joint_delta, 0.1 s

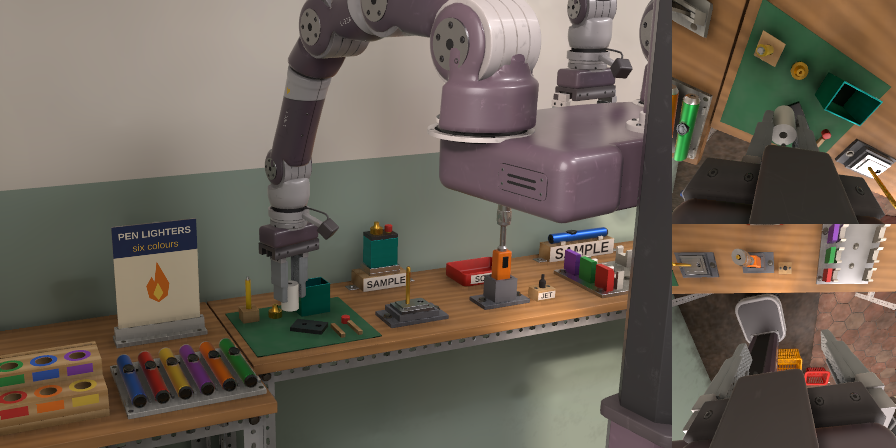R joints 15 8 23 134 0 15 -15, 294 -251 1126, 0 0 -100, 0 -100 0, 94. L joints 3 73 19 64 0 23 6, 511 210 872, 1 0 -100, 14 -99 0, 29. Torso joints 903. Base. Camera -730 900 1408, 81 -51 -28, -54 -84 0

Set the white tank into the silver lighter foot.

R500500500500501500499500 L443434526564505481552489
